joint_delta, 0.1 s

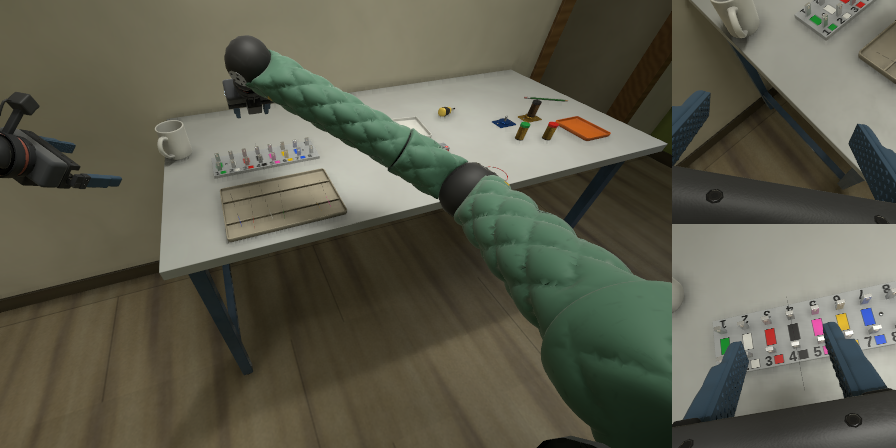R joints 68 17 -58 92 -145 88 48, 943 56 989, 65 11 -75, 16 -99 0, 60. L joints 26 52 -8 126 -124 77 -11, 743 366 997, 72 -29 -63, -59 -73 -35, 110. Torso joints 588. Camera 143 -11 1350, 70 -13 -71, -18 -98 0

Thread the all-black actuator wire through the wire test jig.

done
